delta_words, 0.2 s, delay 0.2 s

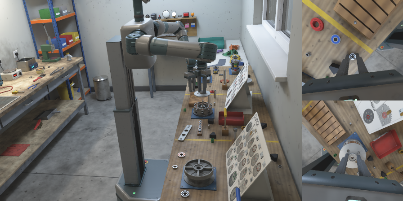R 280 778 1872, -1 100 -1, 56 0 -83, 35. L 261 937 2306, -1 100 0, -83 -1 -56, 27. Base. Camera 953, -4 40 92, 100 10 0

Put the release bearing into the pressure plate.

R right 0 close 12 L up 13 tipaway 0 close 10 B500500500
